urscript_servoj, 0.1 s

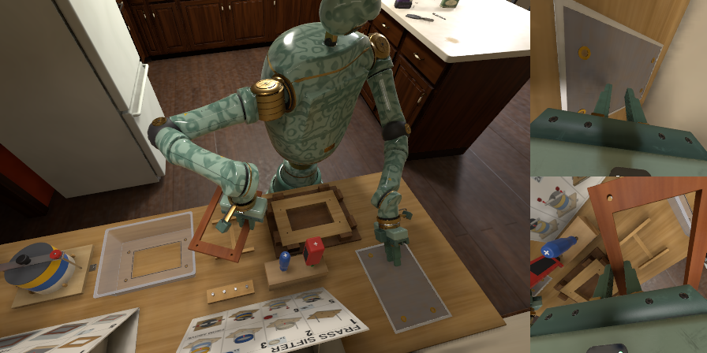R joints 105 107 -93 126 -129 119 31, 276 -483 220, 0 0 -100, -79 -62 0, 20. L joints 57 -8 -74 57 29 -62 -22, 589 -126 28, 65 -27 -71, 66 -28 70, 24. Torso joints 357. Base. Camera 582 -626 854, -51 35 -78, 60 80 -2
servoj([1.8339, 1.8651, -1.6228, 2.1977, -2.2512, 2.0720, 0.5376]) # right
rq_move(209) # right
servoj([0.9919, -0.1395, -1.2872, 0.9990, 0.5130, -1.0804, -0.3807]) # left
rq_move(199) # left
set_torso([0.357])
set_base([0.000, 0.000, 0.0000])

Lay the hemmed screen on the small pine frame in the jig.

servoj([1.8333, 1.8644, -1.6219, 2.1971, -2.2518, 2.0738, 0.5367]) # right
rq_move(254) # right
servoj([0.9823, -0.1496, -1.2991, 0.9600, 0.4895, -1.0395, -0.3828]) # left
set_base([0.000, 0.000, 0.0005])
